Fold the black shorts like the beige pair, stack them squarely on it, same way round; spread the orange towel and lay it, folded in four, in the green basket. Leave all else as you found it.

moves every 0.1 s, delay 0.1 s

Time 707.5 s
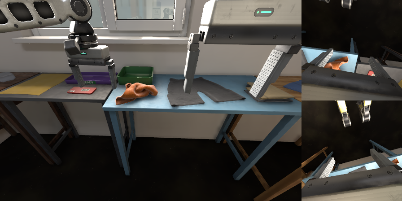C535 R533528294500600500401500512110e596486262 L454548338500600500401500512110e404504288 E507534

hold
E496510
E488534
E479562
E474577
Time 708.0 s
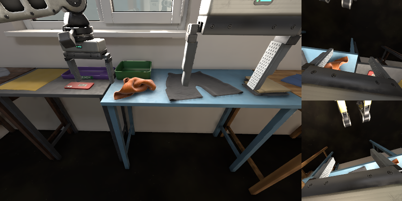C539 R531526296500600500400500509110e595484265 L451546338500600500400500509110e402503286 E505538

E476569
hold
hold
hold
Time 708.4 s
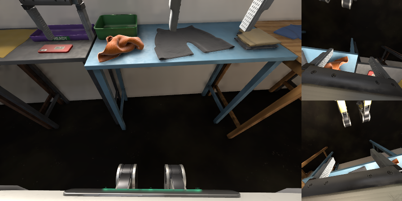C554 R524520301500600500400500500110e591478276 L440541336500600500400500500110e397497279 E500554

hold
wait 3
R500499500 L500499500
R500495500e500495500 L500495500e500495500
R500488500e500488500 L500488500e500488500
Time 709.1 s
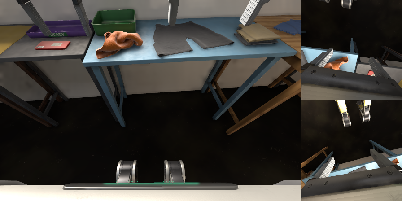C555 R524520302500600500400500499110e590478277 L440540336500600500400500499110e397496279 E500554

R500482500e500481500 L500481500e500481500
R500477500e500478500 L500477500e500478500
R500472500e499476500 L500472500e501476500
R500474500e499477500 L500475500e501477500
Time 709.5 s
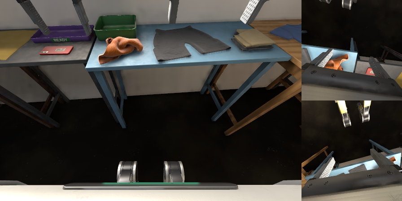C555 R524519302500600500400500499110e590479277 L440539336500600500400500499110e397497279 E500554

R500478500e500478500 L500478500e500478500
R500479500e500478500 L500479500e500478500
R500479500e500478500 L500478500e500478500
R500478500e500478500 L500478500e500478500
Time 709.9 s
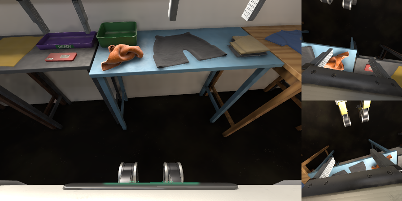C555 R524518302500600500400500499110e590479277 L440539336500600500400500499110e397497279 E500554

R500478500e500478500 L500478500e500478500
R500479500e500479500 L500479500e500478500
R500480500e500479500 L500480500e500479500
R500480500e500479500 L500480500e500480500
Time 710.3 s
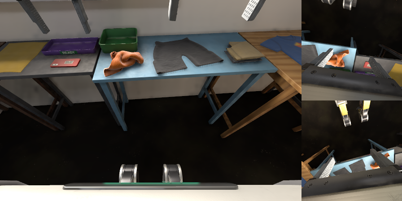C555 R524518302500600500400500499110e590479277 L440539336500600500400500499110e397497279 E500554

R500482500e501480500 L500482500e499481500
R500488500e502483501 L500488500e499484500
R500495500 L500495500
hold
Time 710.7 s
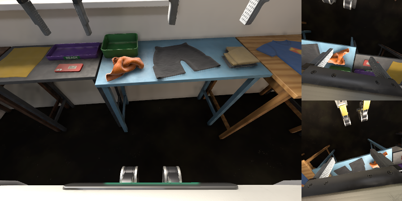C555 R524520302500600500400500499110e590479277 L440540336500600500400500499110e397497279 E500554

hold
hold
hold
hold
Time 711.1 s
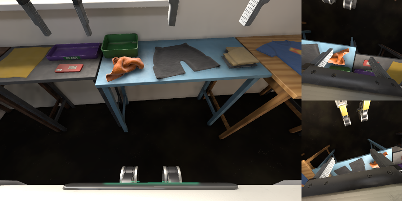C555 R524520302500600500400500499110e590478277 L440540336500600500400500499110e397496279 E500554

B500500495
B500500487
B500500476
R501500500 L501500500 B500500467
B500500458
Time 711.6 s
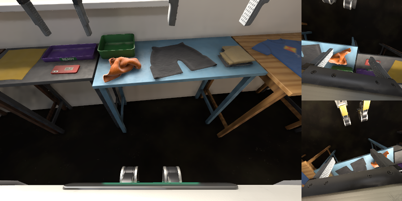C555 R524520302500600500400500499110e590478277 L440540336500600500400500499110e397496279 E500554

L501500500 B500500450
B500500442
R501500500 B500500435
L501500501 B500500429
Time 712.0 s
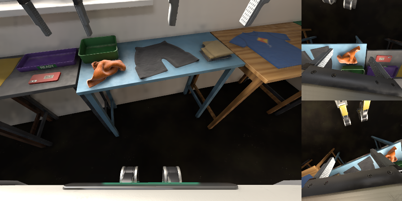C555 R524520302500600500400500499110e591478277 L440540336500600500400500499110e397496279 E500554

B500500425
B500500421
B500500419
B500500418
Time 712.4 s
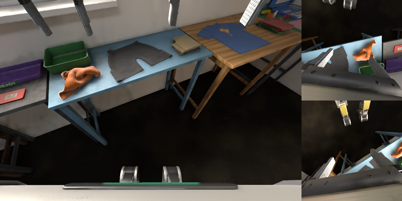C555 R524520302500600500400500499110e591478277 L440540336500600500400500499110e397496279 E500554

B500500418
B500500418
B500500421
B500500425
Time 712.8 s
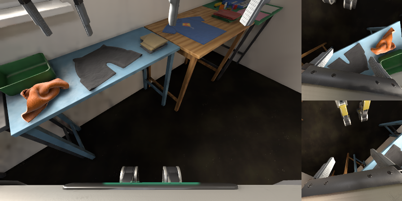C555 R524520302500600500400500499110e591478277 L440540336500600500400500499110e397496279 E500554

B500500430
B500500435
B500500441
B500500449
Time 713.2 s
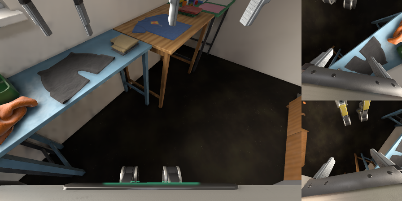C555 R524520302500600500400500499110e592478275 L440540336500600500400500499110e398496281 E500554

L499500499 B500500458
B500500467
B500500476
B500500486
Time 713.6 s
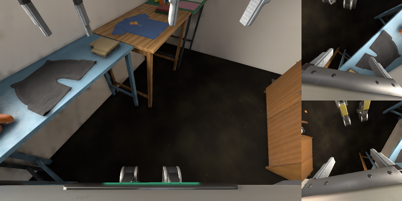C555 R524520302500600500400500499110e591478277 L440540336500600500400500499110e397496279 E500554

R499500500 L499500500 B502500495
B510500499
L499500500 B523500500
B537500500
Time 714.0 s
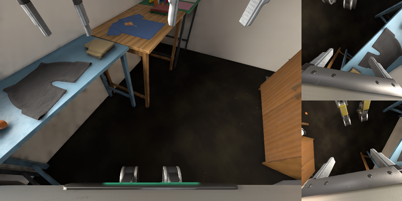C555 R524520302500600500400500499110e591478278 L440540336500600500400500499110e397497280 E500554

B549500500
B557500499
R500500501 B561500499
B561500499
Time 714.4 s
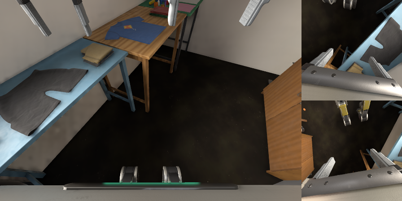C555 R524520302500600500400500499110e591478277 L440540336500600500400500499110e397497279 E500554

B557500499
B549500499
B538500499
B524500500
